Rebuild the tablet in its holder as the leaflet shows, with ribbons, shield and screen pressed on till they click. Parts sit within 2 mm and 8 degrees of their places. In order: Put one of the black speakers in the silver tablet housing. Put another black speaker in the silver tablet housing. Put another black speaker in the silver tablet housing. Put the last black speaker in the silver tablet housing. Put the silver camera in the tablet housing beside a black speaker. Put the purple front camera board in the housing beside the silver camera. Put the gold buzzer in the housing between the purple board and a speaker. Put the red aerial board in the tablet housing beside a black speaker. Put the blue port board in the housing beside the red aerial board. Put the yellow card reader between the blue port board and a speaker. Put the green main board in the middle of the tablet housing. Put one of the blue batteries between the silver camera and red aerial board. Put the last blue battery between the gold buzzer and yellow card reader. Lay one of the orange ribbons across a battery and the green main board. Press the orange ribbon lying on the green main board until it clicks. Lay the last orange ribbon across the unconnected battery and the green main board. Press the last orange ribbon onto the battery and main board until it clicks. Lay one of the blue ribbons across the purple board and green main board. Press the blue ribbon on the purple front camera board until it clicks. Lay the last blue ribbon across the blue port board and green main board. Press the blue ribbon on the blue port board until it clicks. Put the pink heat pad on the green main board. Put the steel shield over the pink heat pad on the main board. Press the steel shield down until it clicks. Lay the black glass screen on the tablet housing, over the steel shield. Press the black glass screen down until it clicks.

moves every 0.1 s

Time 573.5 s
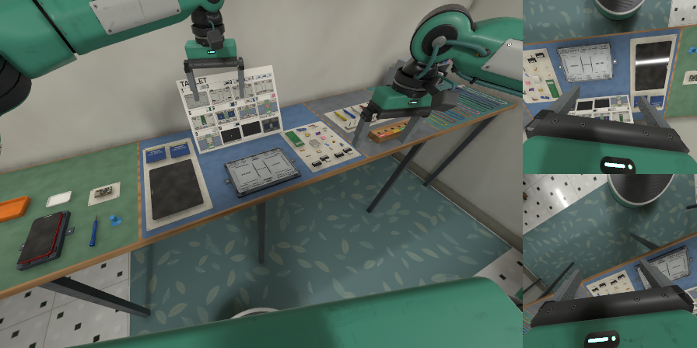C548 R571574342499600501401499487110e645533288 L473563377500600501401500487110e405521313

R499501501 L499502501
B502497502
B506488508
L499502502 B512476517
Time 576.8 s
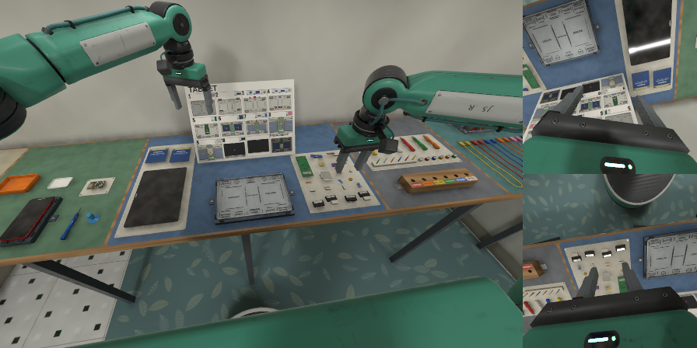C548 R558598341500600500401500484046e640536298 L447580388501600500406500533098e395534311

R482544498500499500500e487507520 L461538515500532500500
R483544498501498500500e486508520 L462540515500532500500
R484543498e485510520 L464541514501533500500
R487538498e487511517 L466542513501532500500
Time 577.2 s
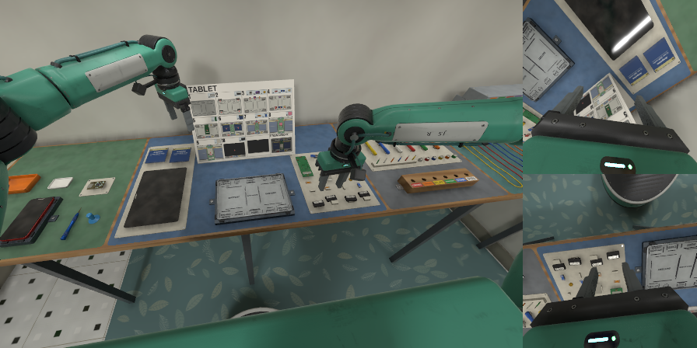C548 R551617341500600500402501482046e634540306 L431597395501600500431500573098e390544311

R490532498500499501500e488510514 L466543513500532500500
R494523499 L468545513500531500500
R497515499500500500500 L471545512500529500500
R499507499 L475541509501524500500e505522504
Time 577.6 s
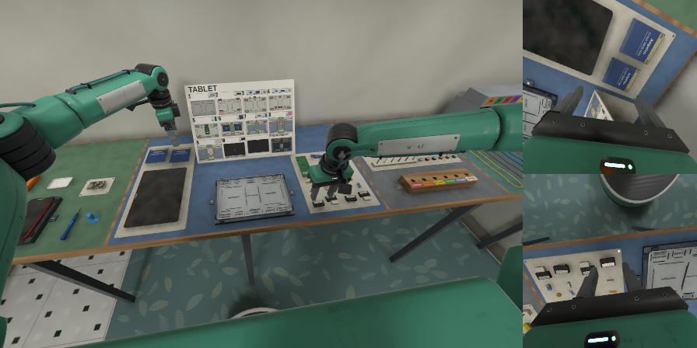C548 R548628340500600500402500482046e631543311 L418616401501600499470501595098e391555312

R499502499 L480535507501518500500e506517503
L487524504501510500500e506512504
L494516502
L498507501501501501500
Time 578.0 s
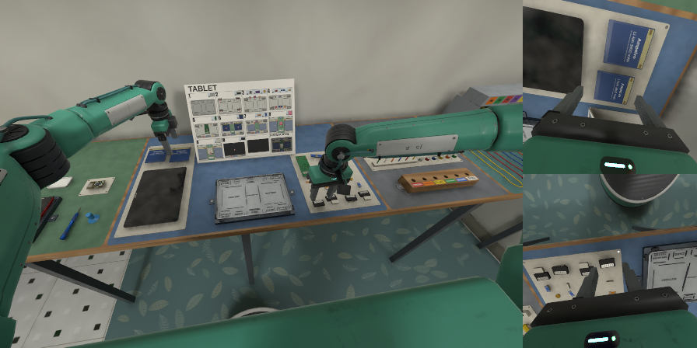C548 R548628340500600500402500482046e631543311 L411627404501600500487500599098e392561313

L499503499
L500500499500500500500
hold
hold
